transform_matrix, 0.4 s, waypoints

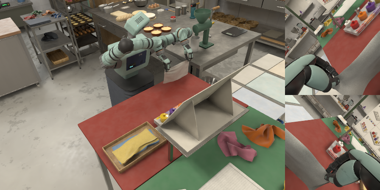R 389 88 1006, 0 0 -100, 100 0 0, 0, tips 13 34 104, 18 45 105, 3 46 104. L 391 303 1005, 0 0 -100, -100 1 0, 0, tips 14 -37 102, 17 -48 104, 3 -45 104. Base. Camera 1377 -781 1828, -66 43 -62, 59 80 -7
right matrix: 0.003 1.000 -0.002 0.389 1.000 -0.003 0.000 0.088 0.000 -0.002 -1.000 1.006; gripper: 0.000; thumb: 0.013 0.034 0.104; index: 0.018 0.045 0.105; middle: 0.003 0.046 0.104
left matrix: -0.006 -1.000 -0.001 0.391 -1.000 0.006 0.000 0.303 0.000 0.001 -1.000 1.005; gripper: 0.000; thumb: 0.014 -0.037 0.102; index: 0.017 -0.048 0.104; middle: 0.003 -0.045 0.104
base: 0.000 0.000 0.000

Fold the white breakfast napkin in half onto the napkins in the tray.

right matrix: 0.003 1.000 -0.002 0.391 1.000 -0.003 0.000 0.083 0.000 -0.002 -1.000 1.006; thumb: 0.014 0.042 0.101; index: 0.018 0.039 0.103; middle: 0.003 0.044 0.103
left matrix: -0.007 -1.000 -0.001 0.393 -1.000 0.007 0.000 0.297 0.000 0.001 -1.000 1.005; thumb: 0.014 -0.041 0.101; index: 0.017 -0.044 0.103; middle: 0.003 -0.043 0.104
